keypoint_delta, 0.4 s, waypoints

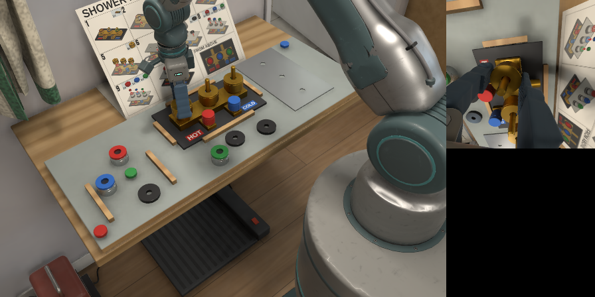R -136 693 821, 0 100 1, -24 -1 97, 51. Camera 773, -3 73 68, 100 4 0

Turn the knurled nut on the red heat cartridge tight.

R518500496452500518551501480
